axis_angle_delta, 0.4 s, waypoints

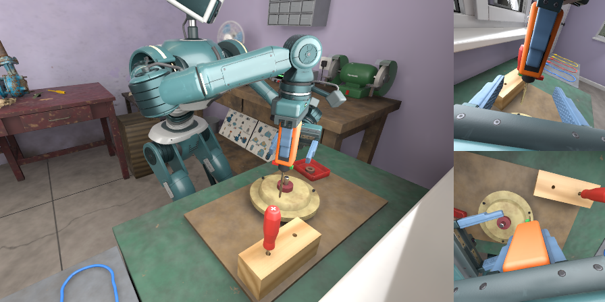R 530 -224 1013, 1 0 -100, 14 -99 0, 42. L 520 -173 971, 14 -96 -22, -99 -14 0, 85. Base. Camera 709 -710 1272, -52 71 -48, 80 59 1

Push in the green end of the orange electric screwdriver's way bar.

right position: 0.0 0.1 -2.4; gripper: 3.2
left position: -0.5 9.9 -0.6; rotation: 0.69 0.39 0.61 19.2; gripper: 7.2
base: 0.0 0.0 0.0
